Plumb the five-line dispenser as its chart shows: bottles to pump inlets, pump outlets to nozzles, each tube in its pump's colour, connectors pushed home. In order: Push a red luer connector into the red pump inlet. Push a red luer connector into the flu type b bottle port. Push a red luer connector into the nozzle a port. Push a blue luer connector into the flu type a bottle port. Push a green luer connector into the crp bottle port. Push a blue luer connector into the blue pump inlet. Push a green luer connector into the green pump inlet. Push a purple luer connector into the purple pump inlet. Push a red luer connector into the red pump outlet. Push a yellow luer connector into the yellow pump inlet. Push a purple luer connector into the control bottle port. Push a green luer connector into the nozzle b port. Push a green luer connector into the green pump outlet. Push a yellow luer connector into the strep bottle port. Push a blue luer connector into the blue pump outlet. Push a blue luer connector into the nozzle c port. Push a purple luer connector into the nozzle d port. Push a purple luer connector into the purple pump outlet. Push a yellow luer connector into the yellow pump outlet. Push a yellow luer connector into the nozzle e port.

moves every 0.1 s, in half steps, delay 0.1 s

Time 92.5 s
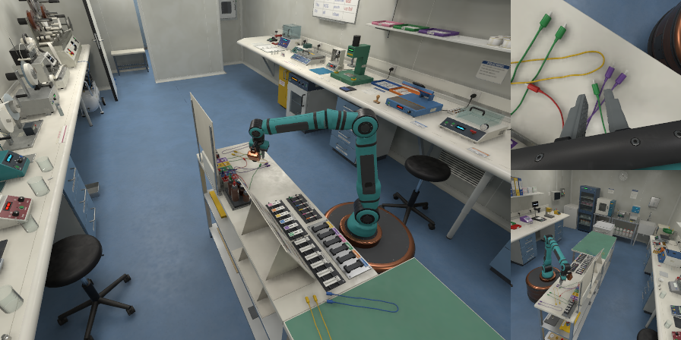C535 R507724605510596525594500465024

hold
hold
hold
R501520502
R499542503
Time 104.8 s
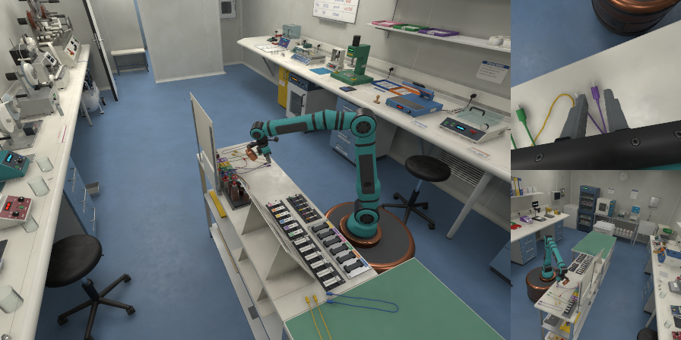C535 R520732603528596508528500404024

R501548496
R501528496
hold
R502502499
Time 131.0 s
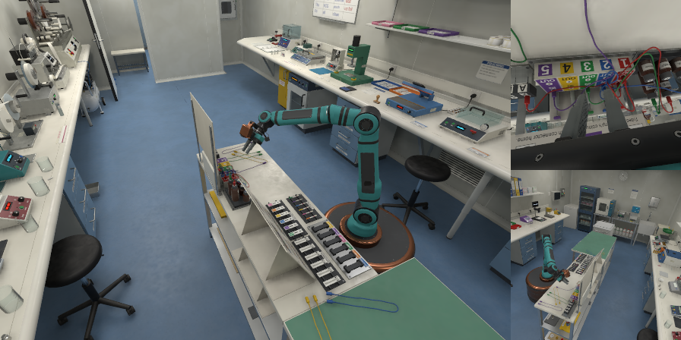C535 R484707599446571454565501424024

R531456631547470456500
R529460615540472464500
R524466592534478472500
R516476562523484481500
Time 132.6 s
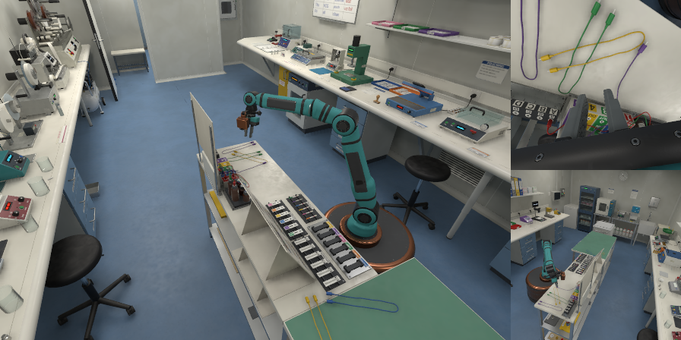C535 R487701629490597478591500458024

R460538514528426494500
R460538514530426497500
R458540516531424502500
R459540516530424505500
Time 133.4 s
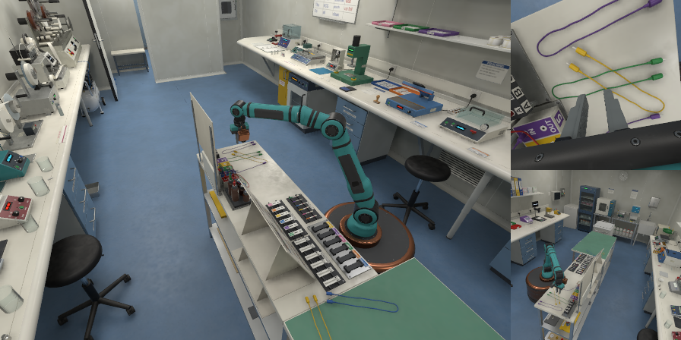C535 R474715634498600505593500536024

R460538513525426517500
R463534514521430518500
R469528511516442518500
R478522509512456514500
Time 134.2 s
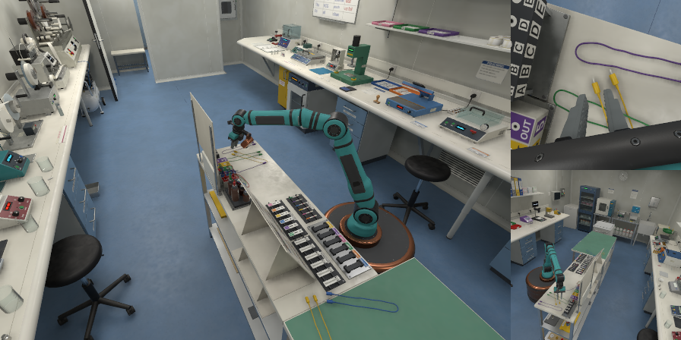C535 R464724637476596516557500582024

hold
R502520499
R500544500
R500568500
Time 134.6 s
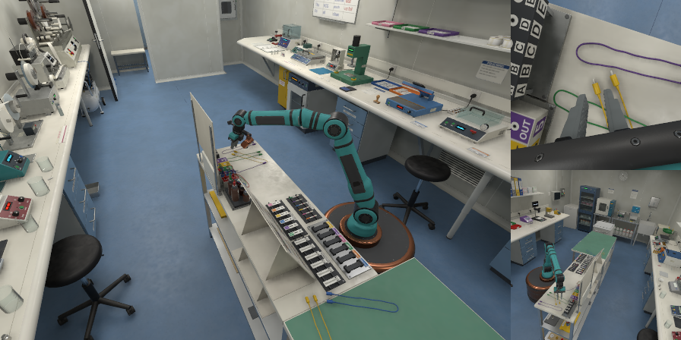C535 R463726637476596516556500583024

R500576500500502500500
R500564500
R502548499
R502526499
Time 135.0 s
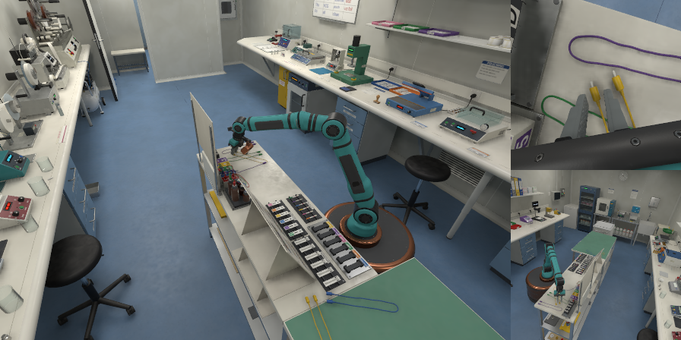C535 R463737638476596516557500582024

R502512499
hold
hold
R502498499500500500476
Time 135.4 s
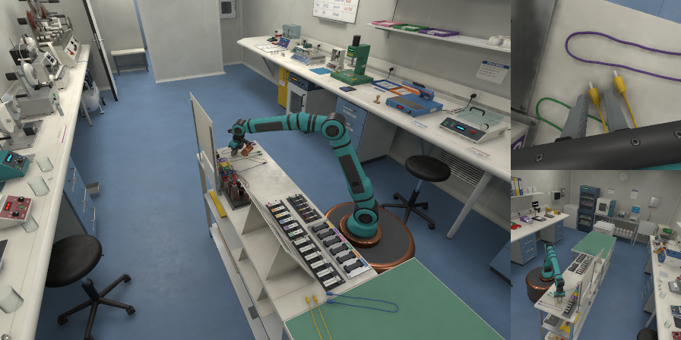C535 R463740638476596516557500582024

hold
hold
hold
hold
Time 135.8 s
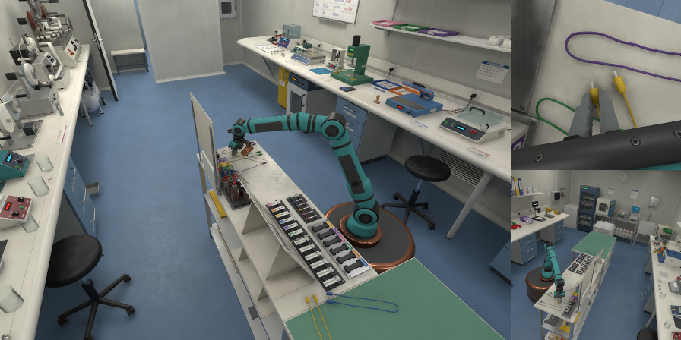C535 R463740638476596516557500582011

hold
R502478499
R502456499500502500500
R503426493497512495500
R504412488493526490500
R504422478486544483500
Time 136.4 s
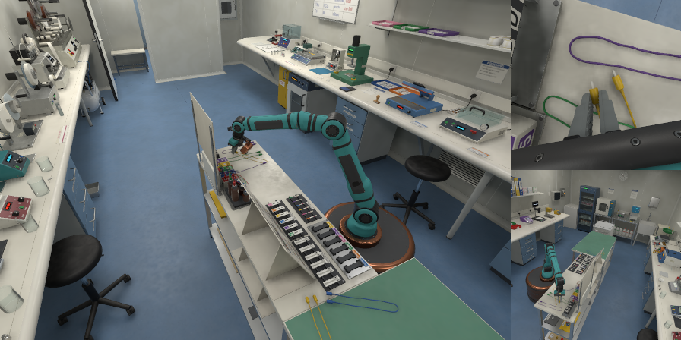C535 R463733637477596516559500581011

R505444474480560480500
R505464469473570478500
R504474467470574479500
R505476465468574482500
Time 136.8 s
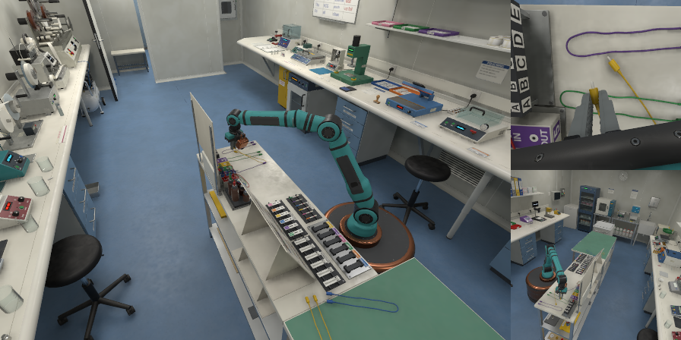C535 R463725633491599511581501559011

R506478466468574484500
R507476465466574487500
R505478465463574490500
R504478466462574495500
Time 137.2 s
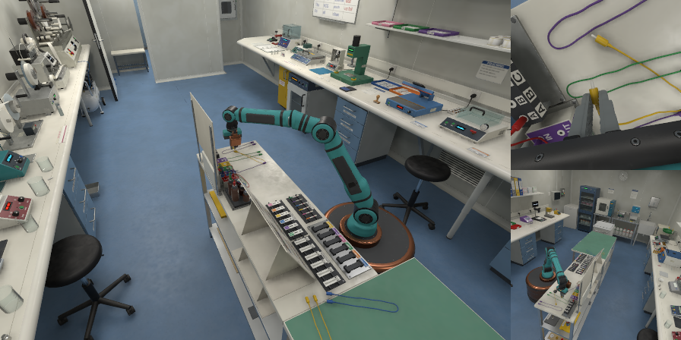C535 R464722628501600495597500523011

R504476466462574499500
R505474466464574503500
R505474466464572507500
R504476467465572510500
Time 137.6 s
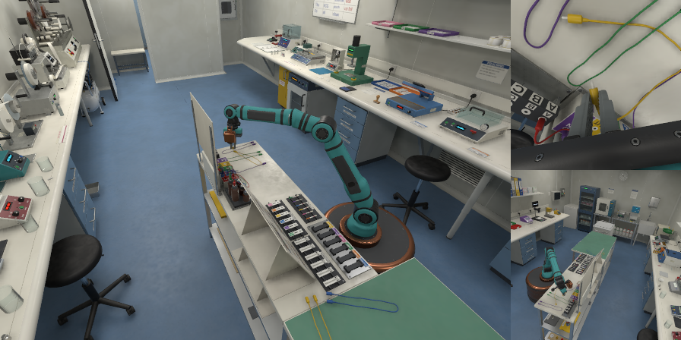C535 R464718623496597476599500483011

R505478468464574514500
R504476467466574518500
R504476465468574521500
R500476463471574526500
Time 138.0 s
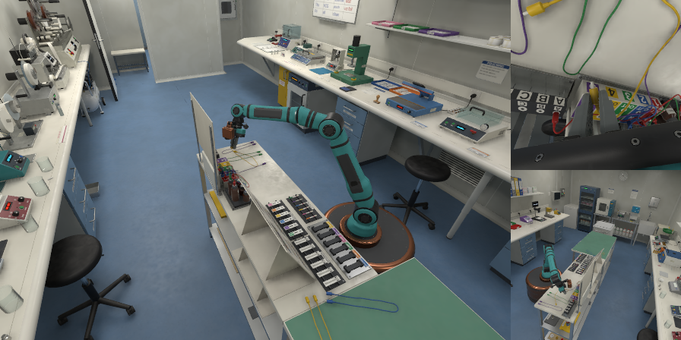C535 R464715618477590463585499447011

R495478459472572530500
R482482449472568538500
R467488439469560545500
R444494423467548555500
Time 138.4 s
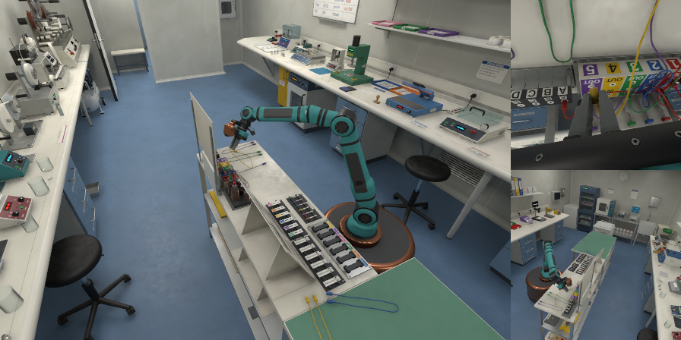C535 R462712611450579463559500419011

R423502410466536562500
R410508404468522564500
R407514406470514561500
R417514423478508551500
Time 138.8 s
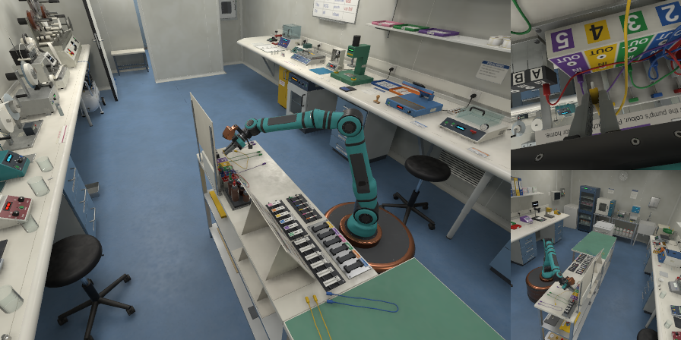C535 R451713598423552463543499410011

R436512439483504541500
R460504462490502526500
hold
hold
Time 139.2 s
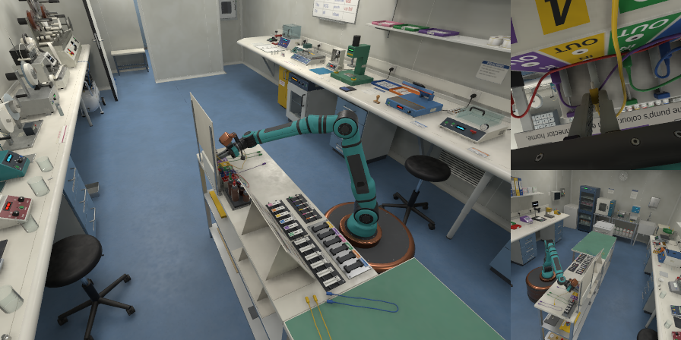C535 R440715589413531461541499409011

hold
hold
hold
hold
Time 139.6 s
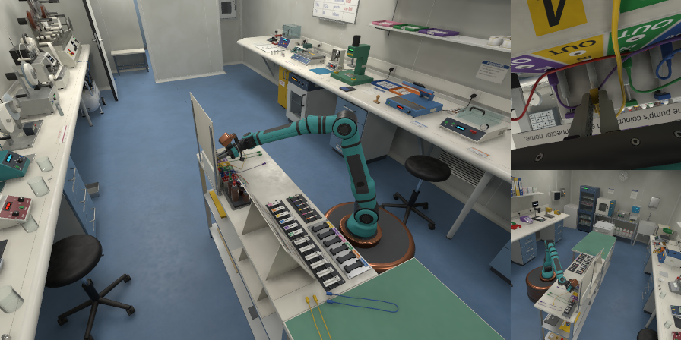C535 R440715589413530461541500409011

hold
hold
hold
hold
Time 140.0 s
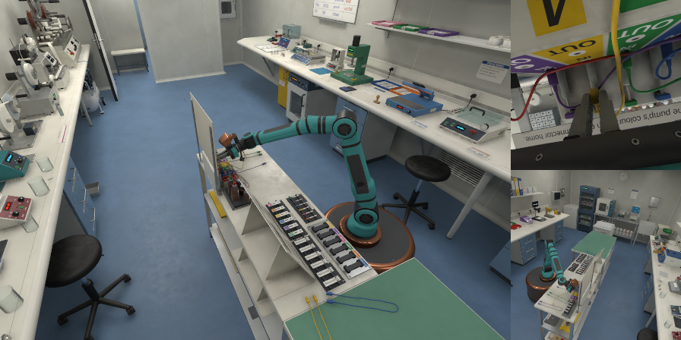C535 R440715589413530461541500409011

R505504498499500502500
R509514500
R511522500
R512526503501500503500
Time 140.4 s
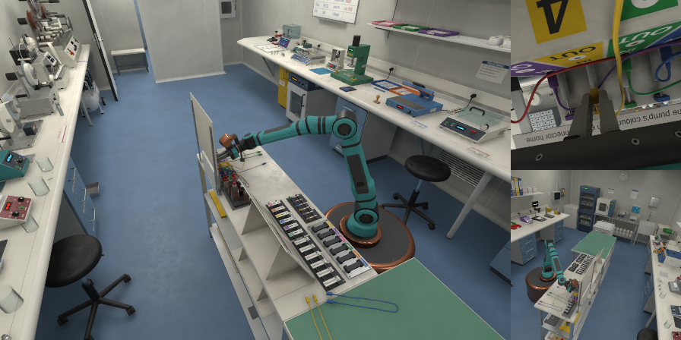C535 R440716588413529461541500409011

R508524501
R506520501
hold
hold
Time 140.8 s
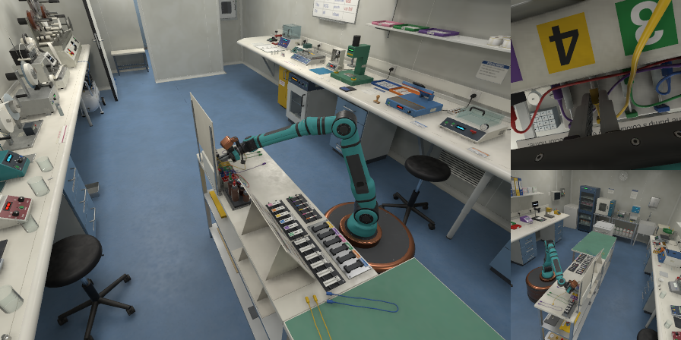C535 R441720589412528461541500409011

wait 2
R503502499
R502508501
R502514501
R502518501
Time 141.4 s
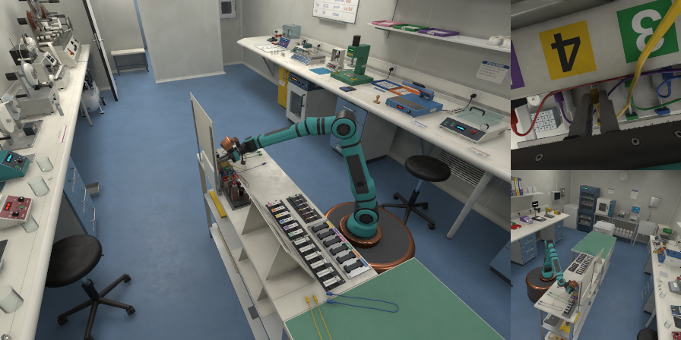C535 R441721589412528461541500409011

R503522499
R503524499
R503524499
hold
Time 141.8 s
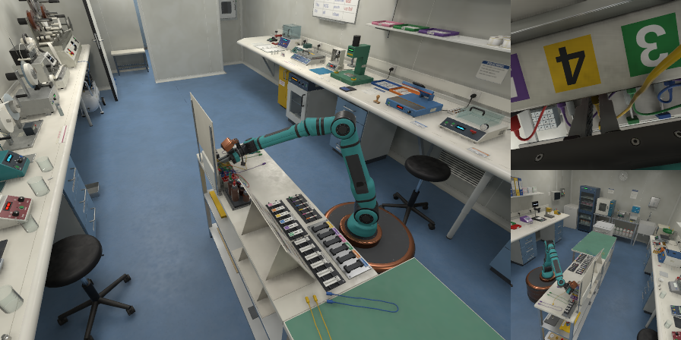C535 R441723589412527461541501409011

R503504499
R503498499
R503496499
hold
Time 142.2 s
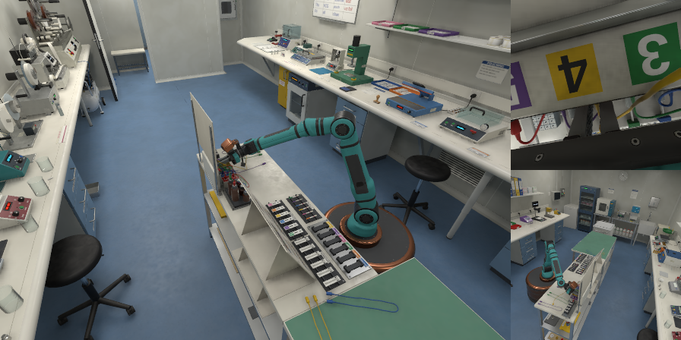C535 R441724589412527461541500409011

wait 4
R504494500
hold
hold
R504494500500500500510
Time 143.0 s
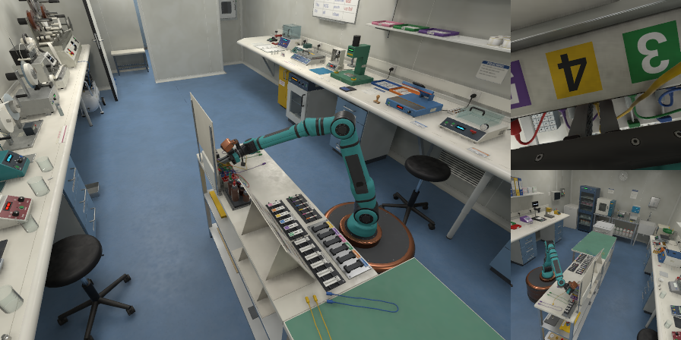C535 R441724589412528461541500409011

hold
hold
hold
R512490503
R532476512
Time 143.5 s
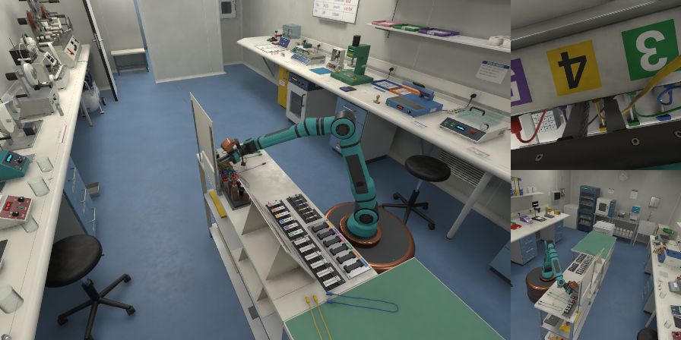C535 R442724589412528461541500409021

R559460524502500495500
R590446533506500487500
R614444539511500474500
R629446540517500462500
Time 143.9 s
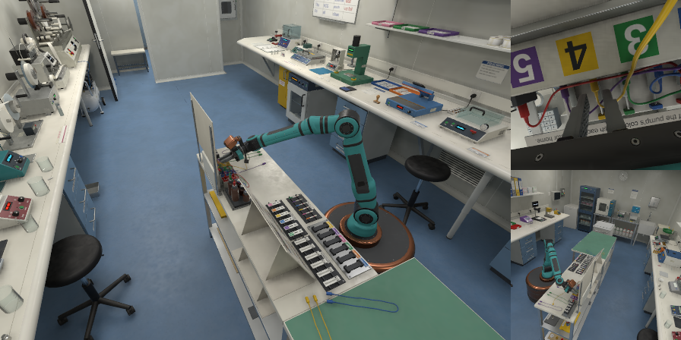C535 R448720592413531461541500409021

R637450541522500451500
R639452542524500445500
R641454543525500443503
R642456546526500442500
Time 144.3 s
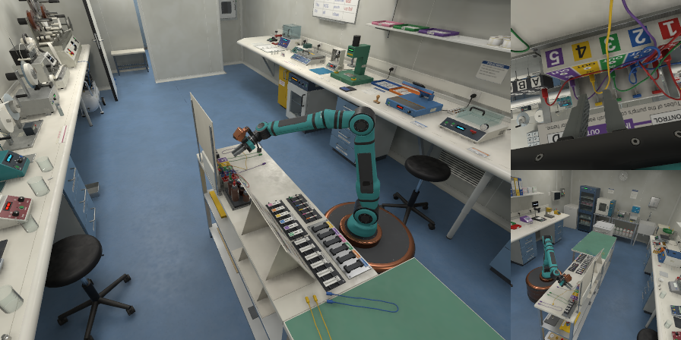C535 R468712598422552465541500409021

R642456544528500442500
R642454544529500441500
R640454544526500442500
R637454542526500444500
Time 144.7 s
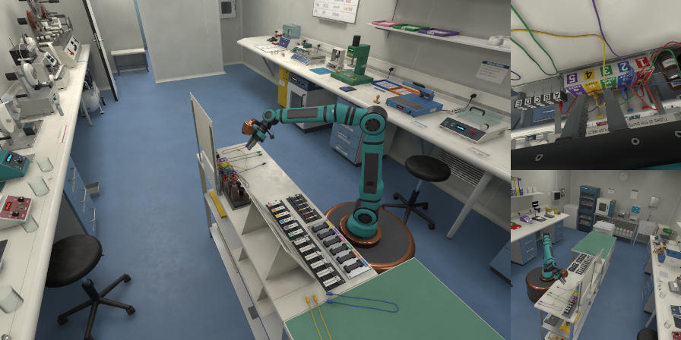C535 R490706605442577473542500409024

R622460536523500449500
R601466528519500458500
R571476519513500471500
R541484512508500482500
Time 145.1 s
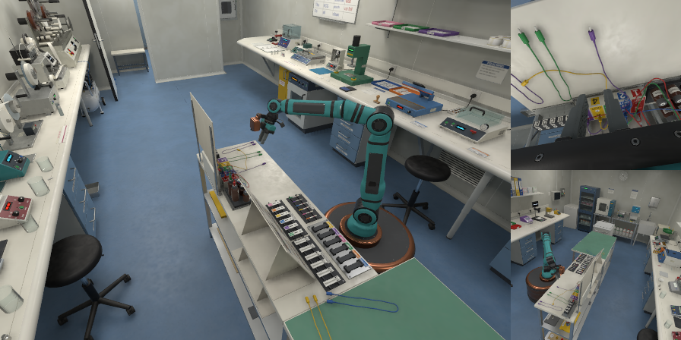C535 R509700611465592484541500409024

hold
hold
hold
R503498497500500500500
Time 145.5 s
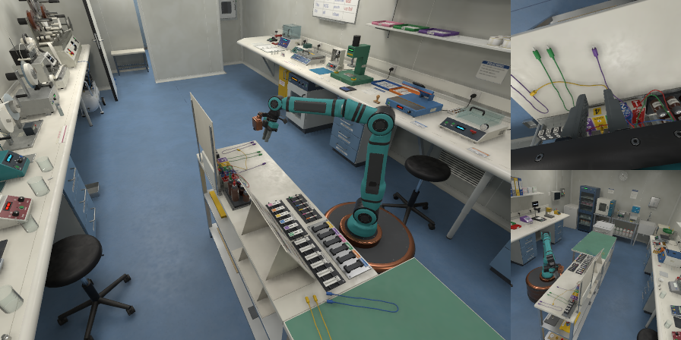C535 R514698612472595487541500409024

hold
R502508496502500495500
R502526496507498484500
R499554493514496469500
R498582490522492457500
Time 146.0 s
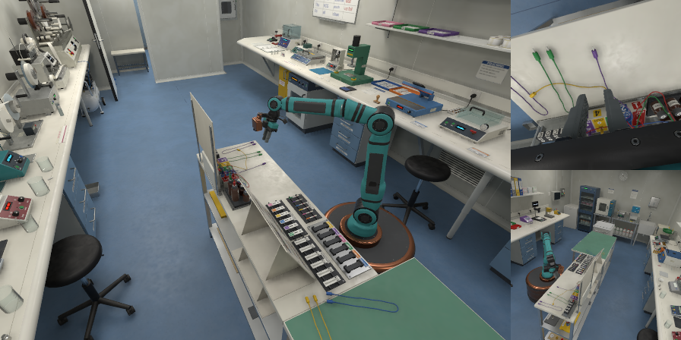C535 R514699612474596488541500409024

R499598488526492448500
R500604487529490443500
R499594488528492447500
R500576491524492456500
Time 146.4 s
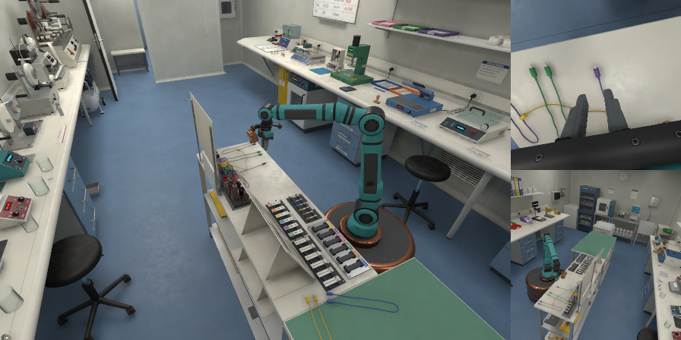C535 R513713611499600499545500411024

R501552494517496471500
hold
R504510497504500493500
hold
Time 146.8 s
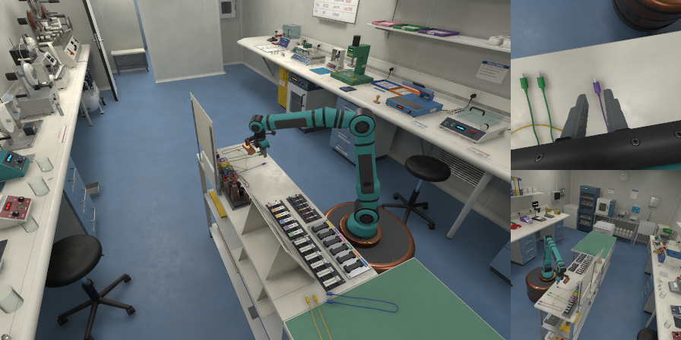C535 R513724610519598510548500412024

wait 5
R501498498
hold
hold
R501522498501498498500
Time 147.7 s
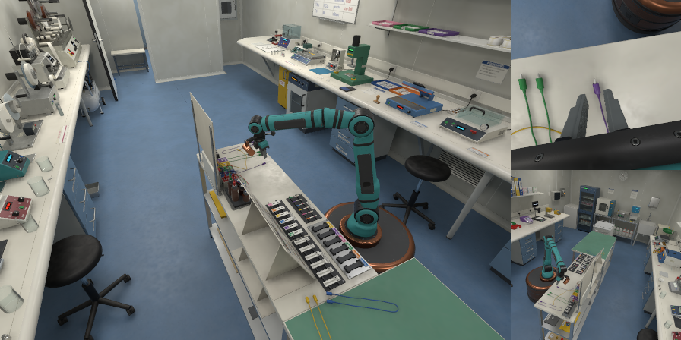C535 R513724609520597511548500412024

R501544498502498496500
R500568500503498495500
R500574500503500495500
R502564501503500495500
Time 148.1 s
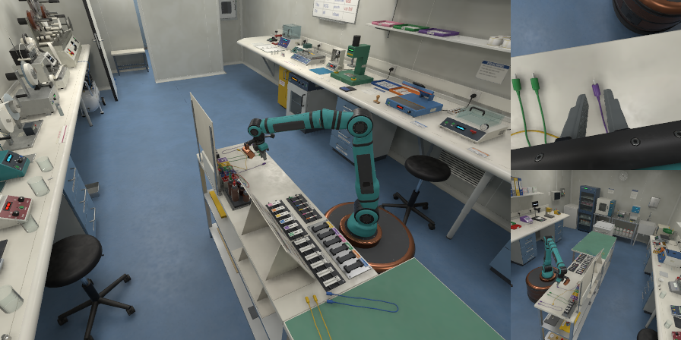C535 R512730609521597511548500413024

R503550499
R503528499
R501512498
hold
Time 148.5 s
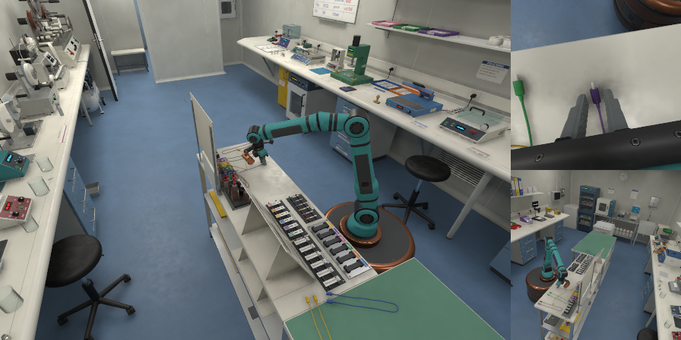C535 R512739609524596513548500413024

hold
R503498499500500500476
hold
hold
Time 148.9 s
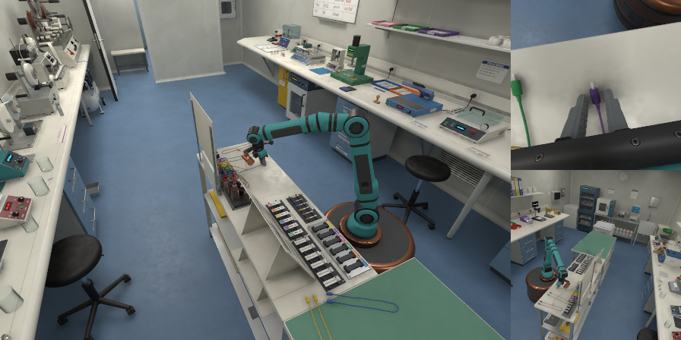C535 R512740609523596513548500413017

hold
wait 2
R503478499
R500456496499500502500
R494424485495500509500
